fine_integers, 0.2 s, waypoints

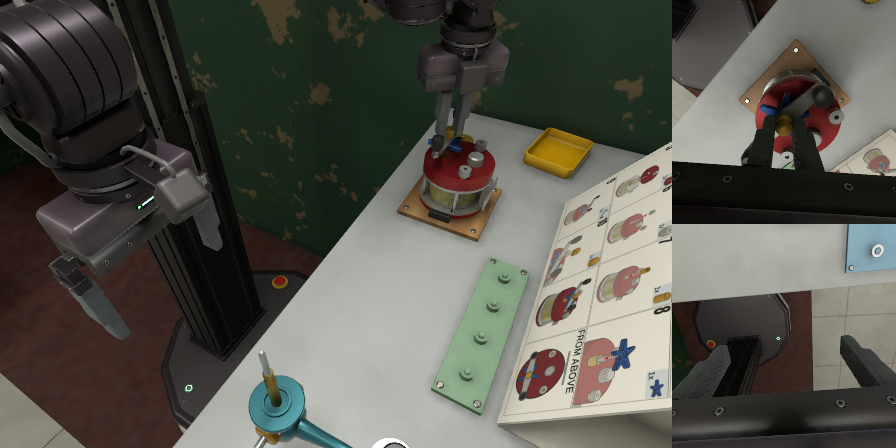R 209 -243 177, 0 0 -100, 0 -100 0, 110. L 338 195 145, 0 0 -100, 77 64 0, 16. Base. Camera 485 -369 489, -39 60 -70, 86 51 -3
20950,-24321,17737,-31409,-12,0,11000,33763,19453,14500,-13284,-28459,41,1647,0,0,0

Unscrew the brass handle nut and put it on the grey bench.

20876,-24322,17737,-31414,-9,-20,11000,33668,19428,14747,-5858,-30876,-73,44,-2,8,1
